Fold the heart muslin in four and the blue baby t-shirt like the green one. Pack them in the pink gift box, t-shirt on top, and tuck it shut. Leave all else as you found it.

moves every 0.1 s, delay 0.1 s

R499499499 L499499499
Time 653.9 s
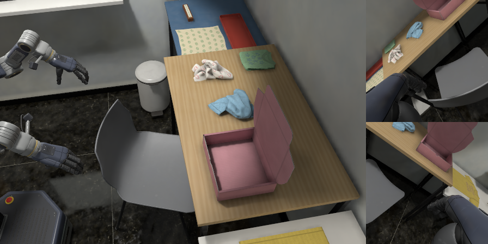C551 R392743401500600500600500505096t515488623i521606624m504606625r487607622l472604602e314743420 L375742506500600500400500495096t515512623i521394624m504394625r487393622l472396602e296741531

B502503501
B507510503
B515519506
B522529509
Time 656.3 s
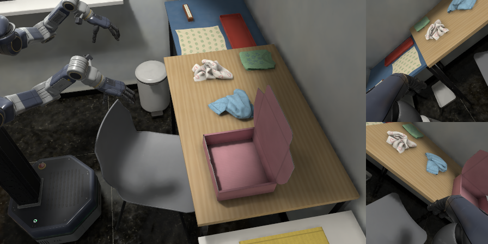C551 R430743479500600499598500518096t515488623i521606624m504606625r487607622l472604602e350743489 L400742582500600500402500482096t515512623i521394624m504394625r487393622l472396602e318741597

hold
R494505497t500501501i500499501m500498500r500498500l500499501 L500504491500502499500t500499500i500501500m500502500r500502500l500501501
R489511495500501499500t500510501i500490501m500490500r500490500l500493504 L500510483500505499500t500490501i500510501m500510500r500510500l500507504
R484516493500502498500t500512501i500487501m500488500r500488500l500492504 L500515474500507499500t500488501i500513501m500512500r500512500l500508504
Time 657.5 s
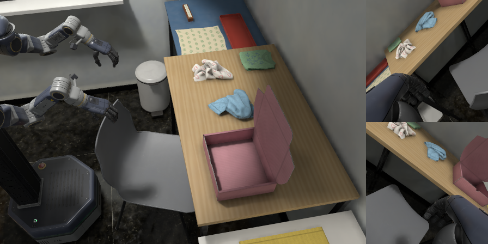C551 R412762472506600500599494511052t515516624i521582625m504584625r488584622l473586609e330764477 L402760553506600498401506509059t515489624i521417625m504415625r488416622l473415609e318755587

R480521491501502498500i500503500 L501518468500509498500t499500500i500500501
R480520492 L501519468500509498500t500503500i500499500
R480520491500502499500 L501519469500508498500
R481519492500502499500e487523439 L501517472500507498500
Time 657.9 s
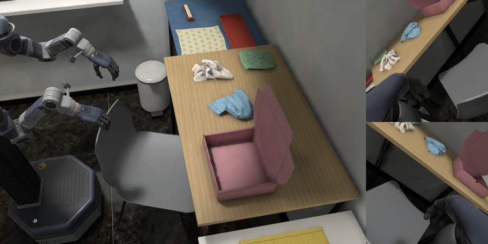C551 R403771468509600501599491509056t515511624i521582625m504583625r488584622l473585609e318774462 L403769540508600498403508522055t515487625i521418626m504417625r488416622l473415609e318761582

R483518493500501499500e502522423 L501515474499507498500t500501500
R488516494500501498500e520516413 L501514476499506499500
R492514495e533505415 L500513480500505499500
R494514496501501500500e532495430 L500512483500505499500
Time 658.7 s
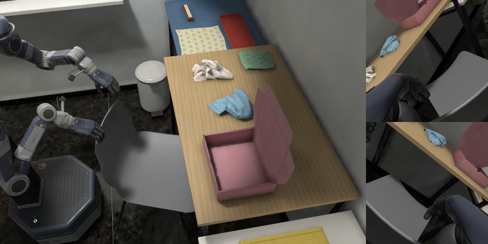C551 R396787464512599500599488506057t515511624i521583625m504583625r488584622l473585609e329779405 L405783522511599495408512538057t515489624i521417625m504417625r488416622l473415609e318768573

R502529500e489496489 L503535495500501499500e486510488
R502529500e493497490 L504536498e486509488
R503528500 L503535498e489507490
R502522500 L502528498e492505492
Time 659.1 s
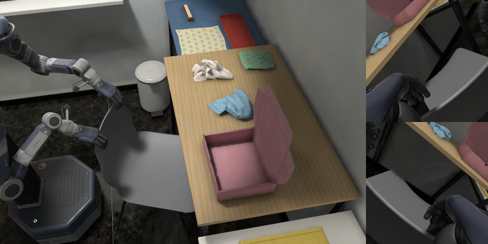C551 R397800464512599501599488506057t515511624i521583625m504583625r488584622l473585609e326777398 L407798520511599495409512539057t515489624i521417625m504417625r488416622l473415609e312772569

R501514499 L501518499
R500506500 L500508500
R500501500
hold
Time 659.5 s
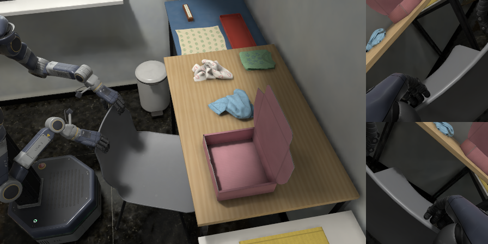C551 R398806464512599501599488506057t515511624i521583625m504583625r488584622l473585609e326776396 L408805519511599495409512539057t515489624i521417625m504417625r488416622l473415609e310774566

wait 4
R498499500
L499499500
hold
hold
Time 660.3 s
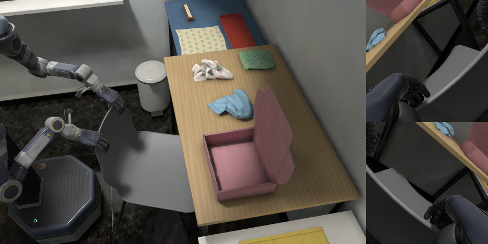C551 R397806464512599501599488506057t515511624i521583625m504583625r488584622l473585609e326776396 L407805519511599495409512539057t515489624i521417625m504417625r488416622l473415609e310774566

Rt500503500i500497500m500497500r500498500l500499500 Lt500498500i500503500m500503500r500502500l500502500
Rt500505500i500495500m500495500r500495500l500496500 Lt500495500i500505500m500505500r500505500l500505500
Rt500505500i500495500m500495500r500495500 Li500505500m500505500r500505500
Rt500505500i500495500m500495500r500495500l500497500 Lt500496500i500505500m500505500r500505500l500504500
Rt500504500i500495500m500495500r500495500l500497500 Lt500496500i500505500m500505500r500505500l500504500
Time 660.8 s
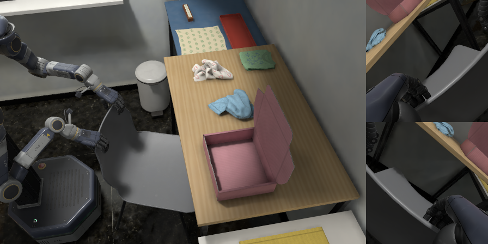C551 R397806464512599501599488506048t515515625i521578625m504578625r488579622l473582610e326776396 L407805519511599495409512539048t515485625i521422625m504422625r488421622l473420609e310774566

Rt500504500i500495500m500495500r500495500l500497500 Lt500496500i500505500m500505500r500505500l500504500
Rt500504500i500495500m500495500r500495500l500497500 Lt500496500i500505500m500505500r500505500l500504500
Rt500504500i500495500m500495500r500495500l500496500 Lt500496500i500505500m500505500r500505500l500504500
Rt500504500i500495500m500495500r500495500 Lt500496500i500505500m500505500r500505500l500504500
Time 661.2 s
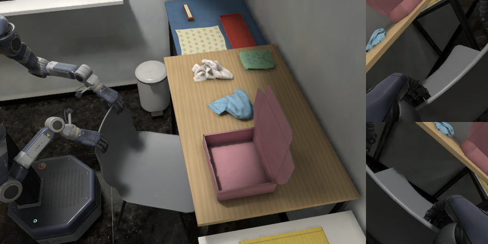C551 R397806464512599501599488506037t515520625i521571625m504572625r488573622l472578610e326776396 L407805519511599495409512539037t516480625i521429625m504428625r488427622l473424609e310774566

Rt500504500i500495500m500495500r500495500l500496500 Lt499495500i500505500m500505500r500505500l500504500
Rt500505500i500495500m500495500r500495500l500496500 Lt499495500i500505500m500505500r500505500l500505500
Rt500505500i500495500m500495500r500495500l500496500 Lt500495500i500505500m500505500r500505500l500505500
Rt500505500i500495500m500495500r500495500l500496500 Lt500495500i500505500m500505500r500505500l500505500
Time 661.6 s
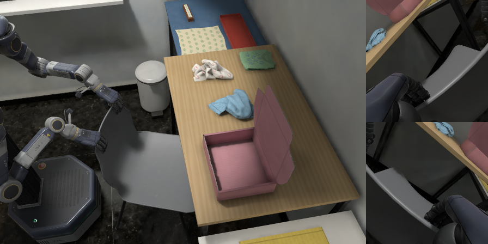C551 R397806464512599501599488506025t515525625i521565625m504565625r488567622l472573610e326776396 L407805519511599495409512539025t515475625i521435625m504435625r488433622l473430609e310774566

Rt500505500i500495500m500495500r500495500l500495500 Lt500495500i500505500m500505500r500505500l500505500
Rt500505500i500495500m500495500r500495500l500495500 Lt500495500i500505500m500505500r500505500l500505500
Rt499505500i500495500m500495500r500495500l500495500 Lt500495500i500505500m500505500r500505500l500505500
Rt499505500i500495500m500495500r500495500l500494500 Lt500495500i500505500m500505500r500505500l500505500
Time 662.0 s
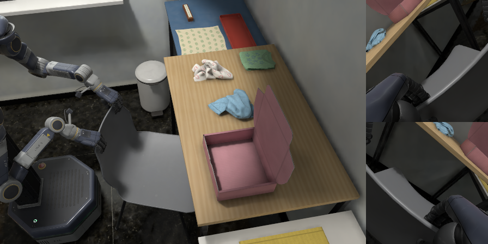C551 R397806464512599501599488506013t516531625i521559626m504559626r488560622l472567610e326776396 L407805519511599495409512539013t515469625i521441626m504441626r488440622l472436609e310774566

Rt500505500i500494500m500495500r500494500l500494500 Lt500499500i500506500m500506500r500505500l500505500
Rt500500499i500494500m500494500r500494500l500494500 Li500506500m500506500r500505500l500505500
Rt500506498i500497499m500499499r500493500l500491500 Lt500495498i500502499m500501499r500507500l500508500
Rt502523492i499491495m500496497r500496498l500491500 Lt502480493i499507496m500503497
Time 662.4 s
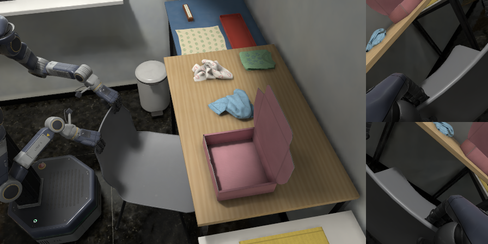C551 R397805464512599501599488506006t515532625i521553626m504554626r487554622l472560610e326776396 L407805519511599495409512539007t515469625i521447626m504447626r488446622l472443609e310774566

Rt504537483i499484491m500492495r501494497 Lt504465485i499514492m500507495r501505498
Rt506543477i498481490m501490495r501492496l501496499 Lt506457477i499519490m501510495r501508496l501503499
Rt506541477i497481490m501490495r501493497l502496498 Lm501509495r501509496l502504499
Rt505542477m501490495l502495498 Lr501508496
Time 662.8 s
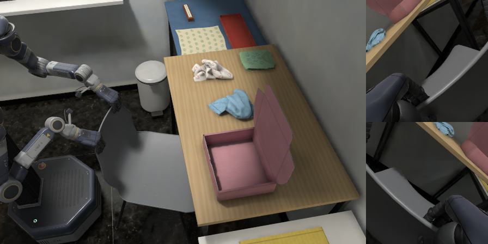C551 R397806464512599501599488506002t515535624i524552625m504553625r487554622l472554610e326776396 L407805520511599496409512540003t515466624i520449624m505447624r487447623l472447610e310774566

Ri496480490r502492497l502496499 Lr502509496
Rt506541477 Ll502504498
hold
hold
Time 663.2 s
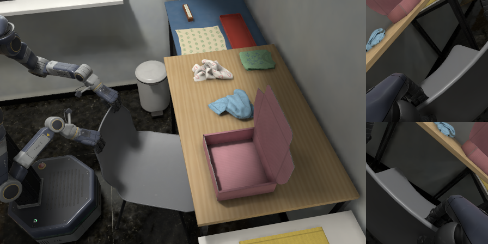C551 R397806465512599501599488507002t515535624i521552625m504553625r488553622l472553610e326776396 L407805520511599496409512540003t515466624i520449624m505448624r487448622l472447610e310773567

R506500497 L505499497
R511500497500500499500 L508499498499498500500
R513500498 L510500499499497499500m500507497l501502499
R515502498500500500500i498482491m500492496l501497499 L511501500500497499500
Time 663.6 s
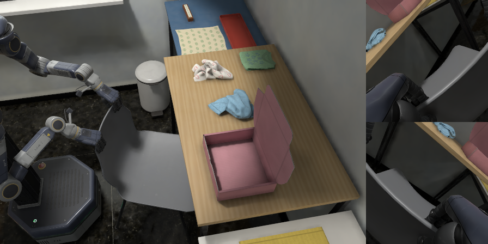C551 R398805465512599501599488508002t515534625i521551624m504552624r488552622l472552610e326777397 L408805520511599495409512539002t515466624i520449624m505448624r487448622l472447609e311773567

R516503499500500500500 L511503501500497500500
R517505500i498482490m501492495 L512504502i500517492
R518506500500499499500 L513506503500497500500
R518506502 L513507505500496500500
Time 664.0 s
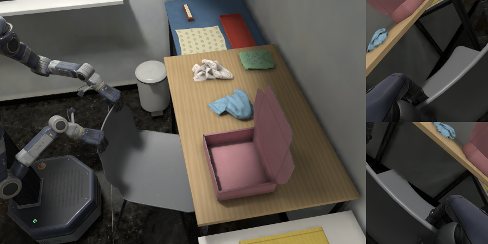C551 R402804465512599501599488509002t514531625i521548623m505549623r488549621l473550609e325778402 L411803519511599495408512538002t515466624i520449624m505448624r487447622l472446609e315772567

R516507502 L511508506t506457477i499518490m500509495r501507497
hold
hold
hold
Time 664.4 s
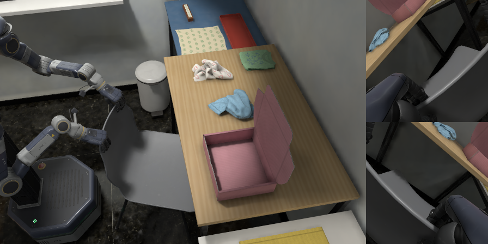C551 R404804465512599502599488510002t514529625i521546622m505547621r489548620l473550609e324779405 L412803519511599495408512537002t516466624i521450624m504448624r488448622l472447609e317772567

R498497506499502501500 L501503509500500502500
R490490509498504502500 L496497511499502503500
R495488502499502500500 L498495505498500501500
R503488490500498499500e501497493 L497496494499496500500
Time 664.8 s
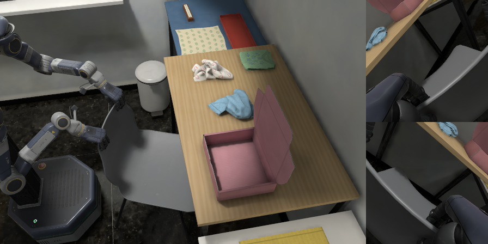C551 R402803467508600499599492507002t515532625i521548623m505549623r488550621l473550609e324780407 L412802522508599494409510539002t515466624i522450624m504448624r487447623l473447609e316772569

R508489480500496498500i498482490m499492495r500495497e500495487 L497497484500494499500
R510490476500495498500e499494484 L498497480500493499500
R513491473500494498500i498483491m500493496r500495498 L499497477500492500500
R515486472501494498500 L500497476500491500500
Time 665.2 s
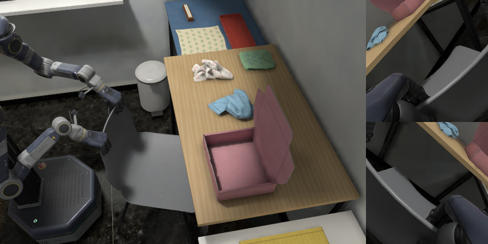C551 R406803459509600499599492514002t515532625i521549624m503550623r487550621l473551609e325778401 L412802514509599495406510533002t515466624i522449624m504448624r487447623l473446609e317774565

R517486471501493499500 L501497475499491499500
R517489472500493499500e502494485 L501497475499491499500
R511491482500496498500i498482490r502493497e503494488 L500497485
R504491494e501498497 L499497496
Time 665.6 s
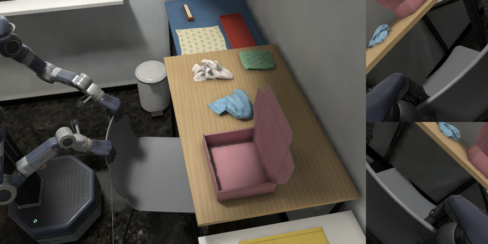C551 R413802447508600500597492524002t515533625i521550624m504551624r487551622l473551609e324775394 L413802502509599495403510524002t515466624i522449624m504447624r487447623l473446609e322776558

R500491501e501502502
hold
hold
hold
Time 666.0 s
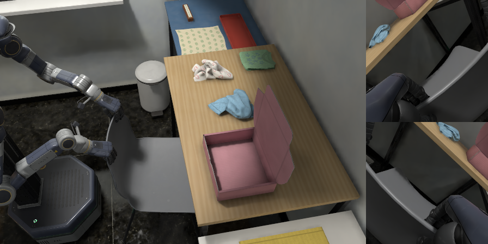C551 R413801447508600501597492525002t515533625i521550624m504551624r488551622l473551609e324775393 L413802502510599495403510523002t515466624i522449624m504447624r487447623l473446609e323776558

R500492500e495507514
Re489511526
Re488512531
Re490511530
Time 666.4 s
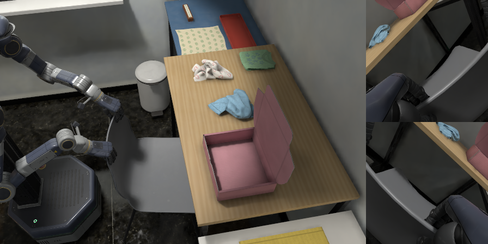C551 R413801447509600501597491525002t515533625i521550624m504551624r488551622l473551609e322776397 L413802502510599495403510523002t515465624i522449624m504447624r487447623l473446609e323776558

Re493510528
Re493508527
Re494506525
Re493506529
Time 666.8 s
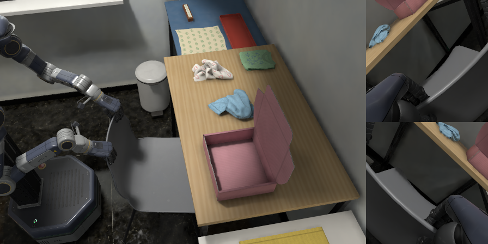C551 R413801447508600501597492525002t515533625i521550624m504551624r488551622l473551609e318779406 L413802502510599495403510523002t515465624i522449624m504447624r487447623l473446609e323776558

R503492496500500498500e493508537 L500497497500497500500
R513491484500496498500e503508537 L502497486500493500500
R521492474500493499500e516508549 L504498475500491500500
R525492469500493499500e529505567 L506498470500490499500
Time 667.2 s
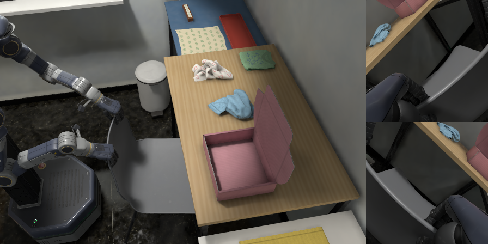C551 R416801442509600501595491529002t516533625i521550624m504551624r488551622l473551609e317781416 L414802497509599496402510519002t515465624i522449624m504447624r487447623l472446609e326775557

R524494470500492499500e542498573 L507498471500489499500t506459477i497520489m501511494r501509496
R529492470501491498500e560491567 L508498470499489499500
R532493471500492498500e565485545 L509501469499490500500
R531494474500492499500e561483522 L512500471500490500500
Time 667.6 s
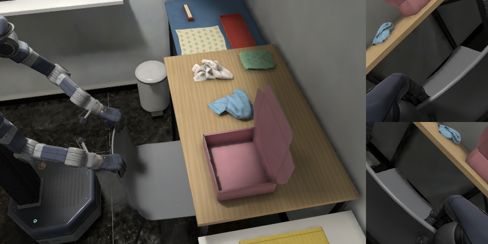C551 R427801429509600503591491540002t517532625i521549624m504550623r488550622l473551609e332781442 L418802484510599497401510506002t516466624i522449624m505448624r487447623l473446609e339773550

R531494476500492499500e555482507 L512500472500490500500
R530493479500492499500e550482498 L511500475499490500500
R530493482500492499500e545482492 L511500477499490499500
R529493484500492498500e539481488 L511500479500490499500
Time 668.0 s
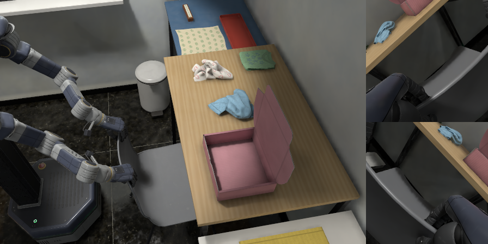C551 R439801417508600504586492551002t517532625i521549624m504550623r488550622l473551609e356774446 L423801471510599498401510494002t516466624i522449624m506448624r487447623l473446609e352767540

R528493485500493498500e534481486 L512501481500491500500
R526494487500494499500e530483485 L511500483499492500500
R525494488501495499500e527483482 L511501483500492500500
R525496486501495499500e526481479 L512502481501493500500
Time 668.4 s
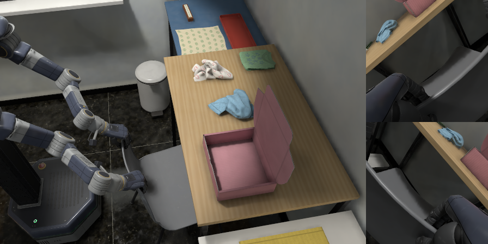C551 R450801409508600504580491559002t517532625i521549624m504550623r488550622l473551609e371766440 L429801461510599499402510484002t516466624i522449624m506448624r487447623l473446609e359762529

R521498487501496499500t505545476l501498499e521483479 L511502483501494500500
R512497494e512490488 L506502492
Re505496496
hold
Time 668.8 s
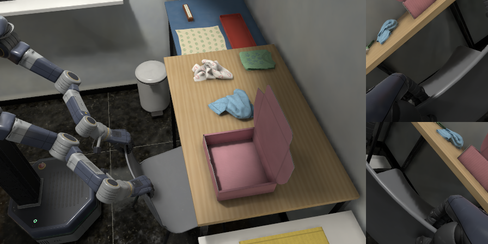C551 R455801404507600506577491563002t517532625i521549624m504550623r488550622l473550609e379760433 L432801455510599501403510479002t515466624i522450624m506448624r487447623l472446609e363756519

R504498503
R503498501502501500500 L501502502501499500500
R500498496503503501500 L501499497502500501500
R497498495503505501500 L502497498503502501500
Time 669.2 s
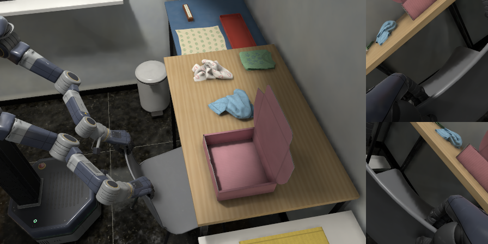C551 R456801403507600507577490563002t517532625i521549624m504550623r488550622l473551609e379760432 L432801454509600502402510480002t516467625i522450624m506449624r487448622l472447609e364756518

R496498504502506500500 L505496509502504499500
R495498515501507500500 L508496522501504499500
R493499523501507500500 L510497531500505499500i498518490m499508495l501500500
R492501529501508501500 L512499537500505499500
